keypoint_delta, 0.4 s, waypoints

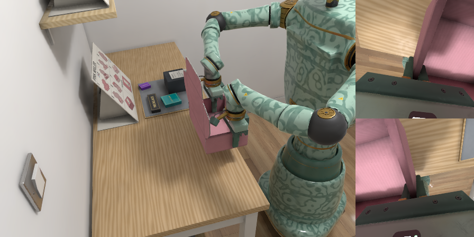R 87 718 1007, 1 100 0, -23 0 97, 9. L 140 714 783, 0 100 1, -24 -1 97, 9. Base. Camera 819, -5 60 80, 100 9 0

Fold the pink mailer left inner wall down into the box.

R501499502497500506501500489 L499500498502499500500500509 B539458499
